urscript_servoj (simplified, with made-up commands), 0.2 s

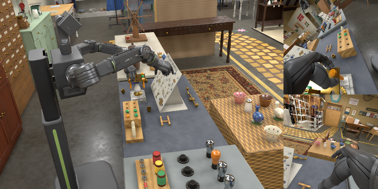R joints 3 112 8 112 99 -49 65, 501 -360 399, 21 44 -87, 90 -44 0, 53, tips 12 -5 104, 12 84 105, 5 37 62, -8 34 55, -18 33 50. L joints 76 58 -82 114 98 -55 -24, 450 133 175, -4 -2 -100, -27 96 -1, 31, tips 12 -18 104, 20 -61 105, 5 -62 105, -9 -35 50, -19 -34 45. Torso joints 703. Base. Camera -21 -1568 961, 27 84 -46, 94 -34 -7
right: servoj([0.0589, 1.9543, 0.1463, 1.9492, 1.7302, -0.8506, 1.1278])
right: rq_move(89)
right: set_thumb([0.012, -0.005, 0.104])
right: set_index([0.012, 0.084, 0.105])
right: set_middle([0.005, 0.037, 0.062])
right: set_ring([-0.008, 0.034, 0.055])
right: set_little([-0.018, 0.033, 0.050])
left: servoj([1.3190, 1.0184, -1.4353, 1.9894, 1.7072, -0.9532, -0.4160])
left: rq_move(156)
left: set_thumb([0.012, -0.018, 0.104])
left: set_index([0.020, -0.061, 0.105])
left: set_middle([0.005, -0.062, 0.105])
left: set_ring([-0.009, -0.035, 0.050])
left: set_little([-0.019, -0.034, 0.045])
set_torso([0.703])
set_base([0.000, 0.000, 0.0000])

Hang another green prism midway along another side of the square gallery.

right: servoj([0.0586, 1.9543, 0.1467, 1.9489, 1.7311, -0.8509, 1.1276])
right: rq_move(88)
right: set_index([0.012, 0.083, 0.105])
right: set_middle([0.005, 0.037, 0.061])
right: set_little([-0.018, 0.033, 0.049])
left: rq_move(151)
left: set_thumb([0.013, -0.016, 0.104])
left: set_index([0.020, -0.062, 0.105])
left: set_middle([0.005, -0.063, 0.105])
left: set_ring([-0.009, -0.036, 0.053])
left: set_little([-0.018, -0.034, 0.048])
set_base([0.000, 0.000, 0.0003])
